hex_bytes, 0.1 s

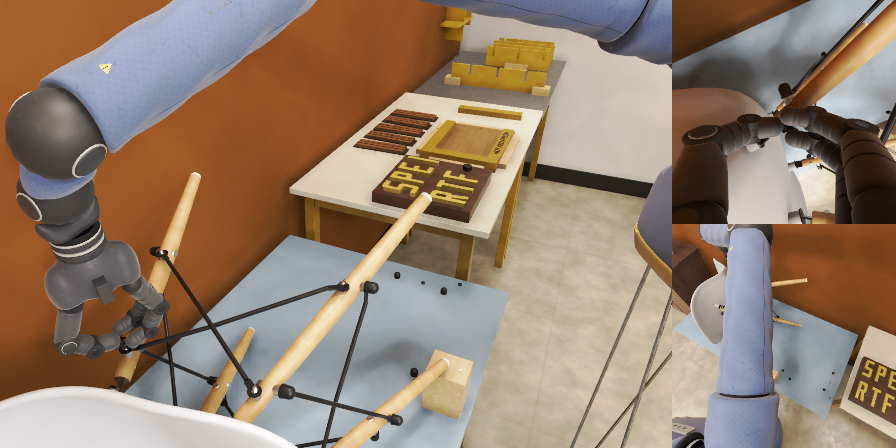R -306 531 560, 2 99 14, 79 -10 61, 0, tips 0 -13 159, 15 5 157, -15 12 161. Base. Camera 889, 0 51 86, 100 0 0

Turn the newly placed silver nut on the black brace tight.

80081F80079E7C0AA0FF2800800800800800800800800800800800800
